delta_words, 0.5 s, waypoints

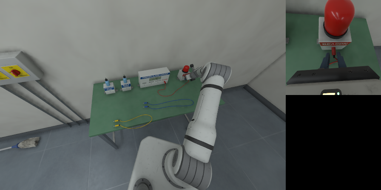R 464 679 758, 1 82 57, 95 -18 25, 24. Base. Head 16 52. Camera 735, 0 78 62, 100 0 0

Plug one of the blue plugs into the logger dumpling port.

R left 80 up 27 near 68 tipnear 3 ccw 15 open 3 B500500500 E499500
